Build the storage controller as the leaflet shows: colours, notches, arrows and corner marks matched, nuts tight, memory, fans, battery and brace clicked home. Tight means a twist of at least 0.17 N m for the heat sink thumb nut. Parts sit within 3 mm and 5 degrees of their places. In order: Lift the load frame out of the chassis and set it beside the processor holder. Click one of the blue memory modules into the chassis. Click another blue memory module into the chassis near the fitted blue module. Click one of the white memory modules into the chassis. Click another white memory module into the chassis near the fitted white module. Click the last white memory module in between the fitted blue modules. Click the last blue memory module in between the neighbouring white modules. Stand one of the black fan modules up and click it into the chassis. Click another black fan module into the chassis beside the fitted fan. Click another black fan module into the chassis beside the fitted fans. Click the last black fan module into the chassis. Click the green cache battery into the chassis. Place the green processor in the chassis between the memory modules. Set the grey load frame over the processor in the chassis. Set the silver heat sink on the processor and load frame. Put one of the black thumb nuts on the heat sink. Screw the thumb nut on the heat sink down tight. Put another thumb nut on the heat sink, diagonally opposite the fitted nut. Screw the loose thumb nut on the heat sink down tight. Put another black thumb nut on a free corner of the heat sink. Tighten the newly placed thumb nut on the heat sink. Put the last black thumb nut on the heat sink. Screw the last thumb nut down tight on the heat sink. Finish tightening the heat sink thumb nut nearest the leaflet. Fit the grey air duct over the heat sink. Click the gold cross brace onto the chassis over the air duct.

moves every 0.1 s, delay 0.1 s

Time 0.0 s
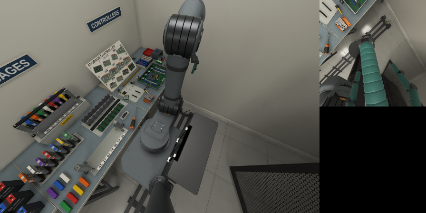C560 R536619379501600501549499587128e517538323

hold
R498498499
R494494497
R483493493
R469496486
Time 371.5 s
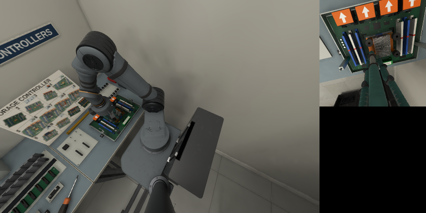C560 R422671325500600500488500599030e456549324

R500500500500445500500
R500500500500446500500
R500500500500446500500
R500500500499445500500
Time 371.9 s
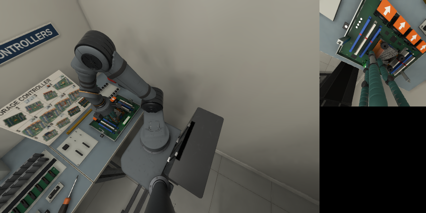C560 R422671325500600500413500549030e455549323

R500500500499446500500
R500500500500453500482
R500500500500491500500
R500500500500533500500e503503501
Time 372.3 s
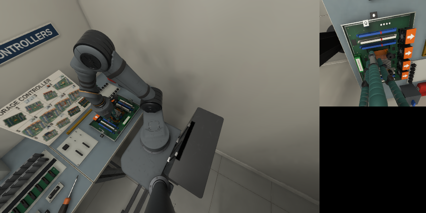C560 R421671325500600500400500492026e454548324

R500500500501552500500
R500500500501554500500
R500500500500554500500
R500500500500555500500
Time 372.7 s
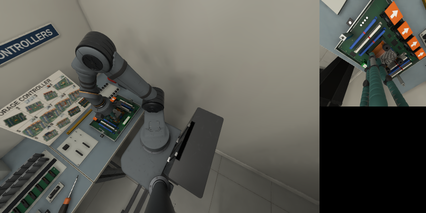C560 R422672325499600500429500570020e456549324

R500500500500554500500
R500500500500554500500
R500500500500555500500
R500500500500555499500e503503501
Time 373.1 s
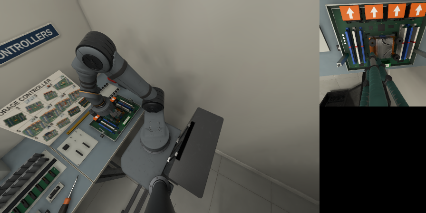C560 R421672325499600500504500600020e455549324

R500499500500555499500
R500499500500554500500
R500499500500555500500
R500499499501555500500
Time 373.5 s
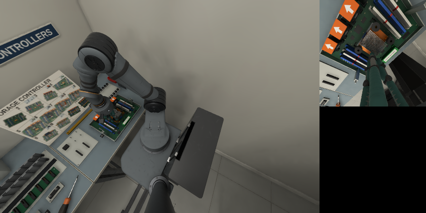C560 R422672325500600499569501572020e456550324

R500499499501555499500
R500499499500556500500
R500499499500556500500
R499499499500556500500
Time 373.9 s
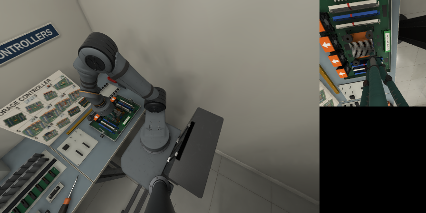C560 R422672325499600500599501488020e456550324

R499499500500557499500
R499499500501557500500e504503500
R500499501501556500500
R501499500500554500500
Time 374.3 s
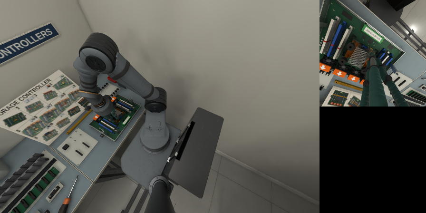C560 R422671325500600500559500419020e458550323

R500499499500534500500
R499499499500514500500
hold
hold
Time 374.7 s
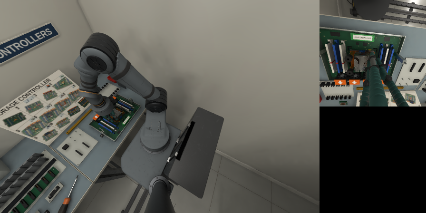C560 R422671325500600500532500405020e458550324

R499499500500515500500
R499499500500527500500
R499499501500521500500
hold
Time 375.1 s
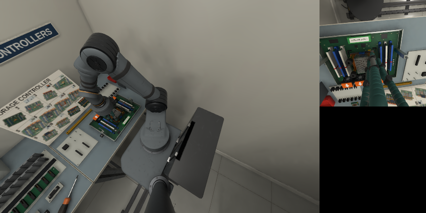C560 R421671325500600500509500400020e458550324

hold
R500500500500501500510
hold
hold
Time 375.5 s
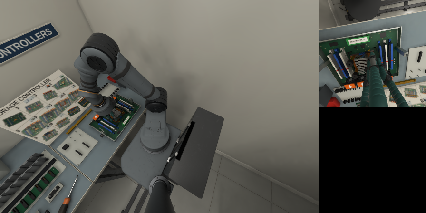C560 R421671325500600500506500400021e458550324

hold
hold
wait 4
R501501500
hold
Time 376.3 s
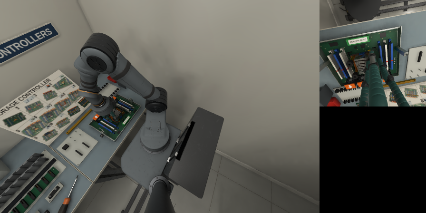C560 R422671325500600500506500400030e458550324

R500500500
hold
R500499500
R500493500
R500487500500498500500
R498483501500490500500
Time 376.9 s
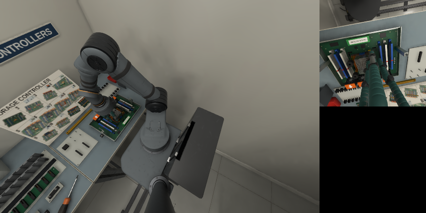C560 R422670325500600500506500400030e459550324

R496483502500480500500
R495489503500470500500
R494496504500464500500
R493500504500462500500
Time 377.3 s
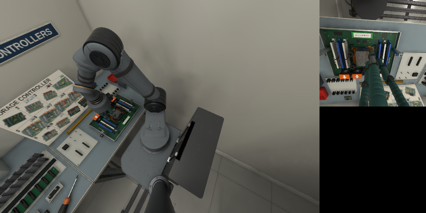C560 R420663326499600500541500409030e461547324

R493501503500462500500
R494500503500462500500
R494500504500462500500
R494500504500462500500
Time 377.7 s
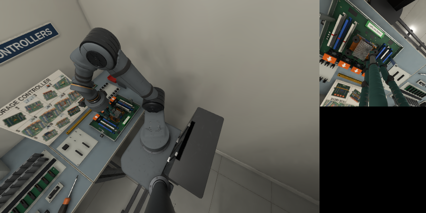C560 R417663327500600500580500440030e459547324

R493500503500462501500
R493500504500462501500
R494500504500462500500
R494500504500462500500
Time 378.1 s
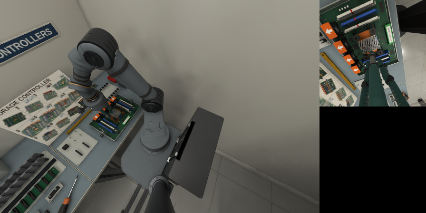C560 R414663329499600500600501494030e457548325

R493500503500462500500
R493500503500462500500
R494500504500462500500
R494500504500463500500
